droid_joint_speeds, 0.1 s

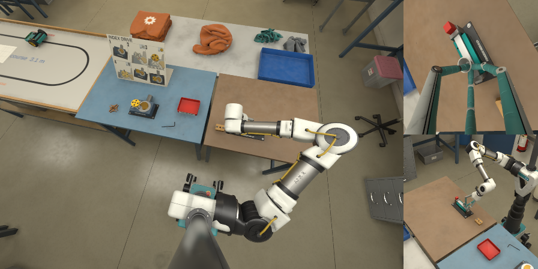R joints 127 30 -124 127 87 -86 -27, 547 -183 937, 25 -42 -87, -39 78 -49, 0, tips 0 -8 199, 5 3 199, -5 3 198. Torso joints 286. Base. Camera 109 7 1785, 35 8 -93, 22 -97 0

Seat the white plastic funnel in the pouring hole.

[0.00, 0.00, 0.00, 0.00, 0.00, 0.00, 0.00, 0.96, 0.000, 0.000, 0.000, 0.000, 0.000, 0.000, 0.000, 0.000, 0.000, 0.000, 0.000, 0.000, 0.00]
